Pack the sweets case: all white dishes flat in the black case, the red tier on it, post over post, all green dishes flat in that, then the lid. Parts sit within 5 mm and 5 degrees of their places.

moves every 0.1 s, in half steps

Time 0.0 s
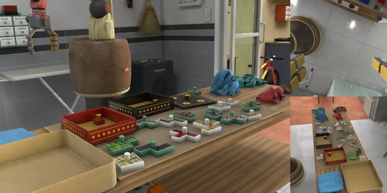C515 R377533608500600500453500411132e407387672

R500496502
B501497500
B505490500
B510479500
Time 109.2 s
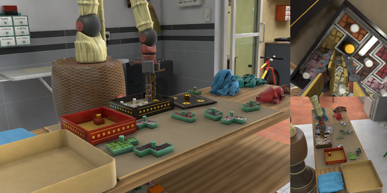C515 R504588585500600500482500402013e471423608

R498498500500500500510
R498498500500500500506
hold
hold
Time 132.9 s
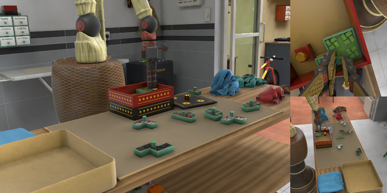C515 R505574598500600500465500594013e462413622

R498502500
R496500501
hold
hold
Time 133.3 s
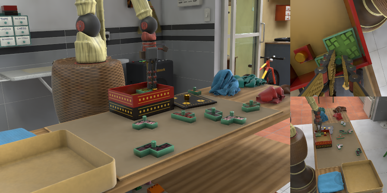C515 R505575598500600500465500594013e463413621

R498498500500500500510
R498498500500500500506
hold
hold
hold
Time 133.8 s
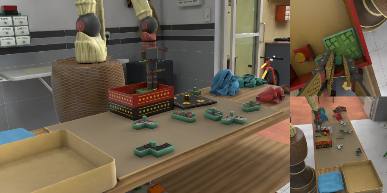C515 R505575598500600500465500594019e463413621

hold
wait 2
R496486501
R496472501500500500508
R498454498
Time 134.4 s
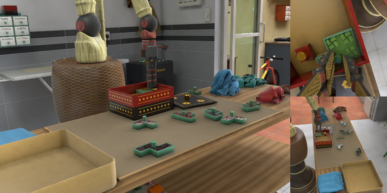C515 R504572599500600500465500594019e461412622

R498444492
R497452472500502500500
R493472451500506500500
R491490418500510500500
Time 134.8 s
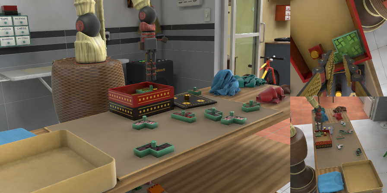C515 R504564592501600500467500595022e455408624

R488496394500512502500
R487496376500514500500
R483498369500514500500
R482498365498516500500
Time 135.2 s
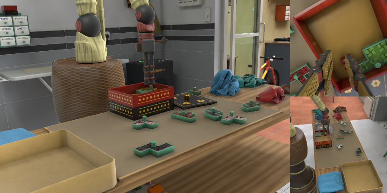C515 R502564567501600501477499597027e457411612

R482498363498516500500
R484504365496516501500
R483512367496516501500
R485532379496514503500
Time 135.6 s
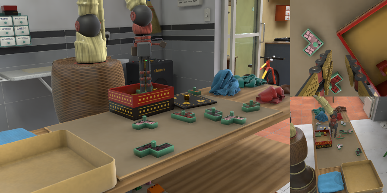C515 R498566539501600501488499599027e458417596

R488548392498512500500
R491560422498510500500
R492560449
R496546478496504501500
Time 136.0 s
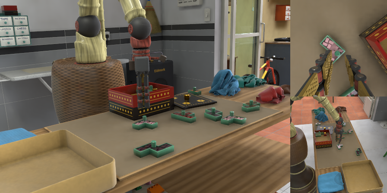C515 R497578524500600502494498600027e462428581

R497530494
R500512502
hold
R500496502
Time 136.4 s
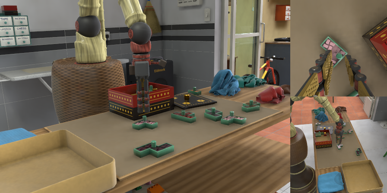C515 R497581523500600501495499600027e463431579

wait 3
R501496504
R501496506
hold
R499496504
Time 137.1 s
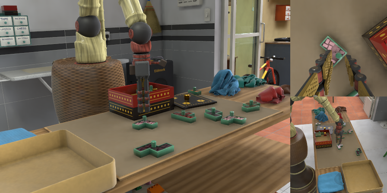C515 R497581524500600500495500600027e463430580

hold
hold
R500504502
R501514504
R501522504
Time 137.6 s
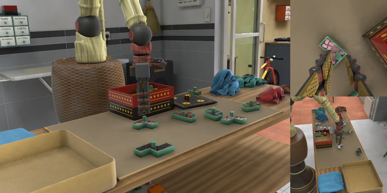C515 R497583524500600501495499600027e463431579

R501524504
R499522504
R499520504
R498512502
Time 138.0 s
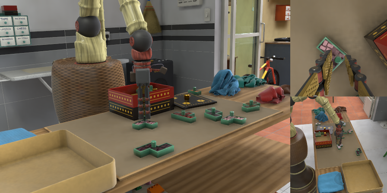C515 R497588524500600501495499600027e465435577

R498504502
R498498502
hold
R500496502498498500473
hold
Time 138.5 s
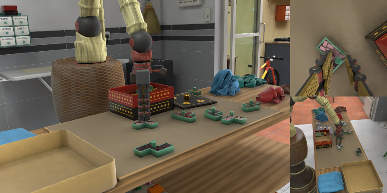C515 R497589524500600500494500600027e465435576

R498498502500500500500
hold
R498496502
hold
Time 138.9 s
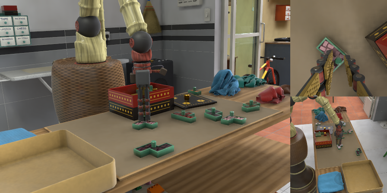C515 R497589524500600500494500600020e465435576

hold
hold
hold
hold
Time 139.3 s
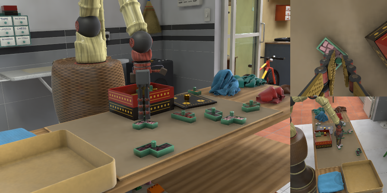C515 R497589524500600500494500600013e465435576

R500492502
R500482502
R500468502
R498454502
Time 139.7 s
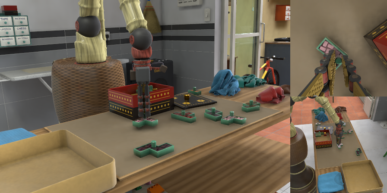C515 R498585524500600500494500600013e464434578

R498450502
R498454502
R498468502
hold
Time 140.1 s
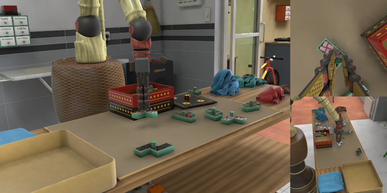C515 R497578524500600500494500600013e462429581

R500494502
hold
hold
R499480504
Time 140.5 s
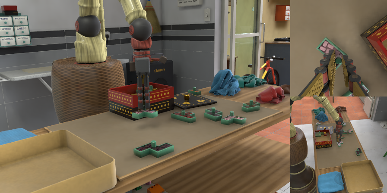C515 R497578524500600500494500600013e462429581

R497464505
R494436509500494500500
R486418523500486500500
R472412546500468500500
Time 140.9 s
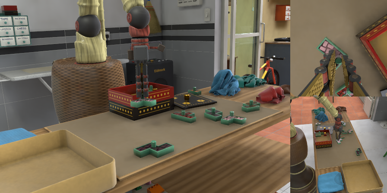C515 R496565527500600499487501599013e458422587

R457424571500448500500
R440450599502426500500
R429472617502412502500
R422490627502406502500
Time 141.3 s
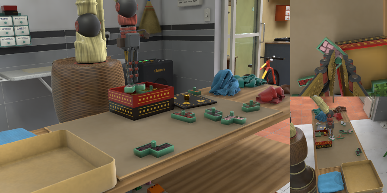C515 R483556547500600499438501579013e448410604

R424496626502404502500
R426498622502408502500
R432500613502416502500
R446504588502434502500
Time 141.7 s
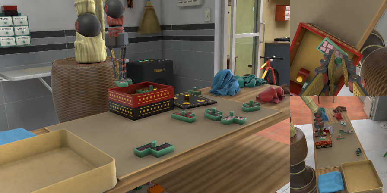C515 R469556571500600499404501528013e438404622

R461516562502452502500
R480534532502474500500
R492550514502490500500
R496546503
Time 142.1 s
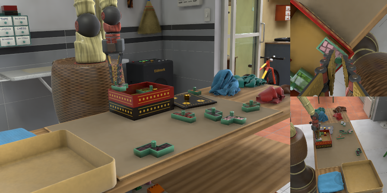C515 R465564577500600501401500512013e437405622

R496530501
R494512503
hold
R498496502
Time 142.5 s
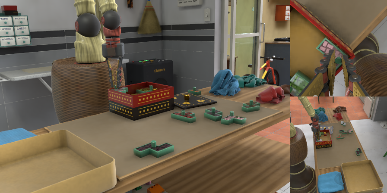C515 R465567577500600500401500512013e439407619

hold
hold
hold
R498498500
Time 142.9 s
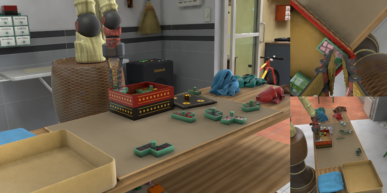C515 R465567577500600500401500512013e439407619

R498498498
hold
hold
hold
R498500502
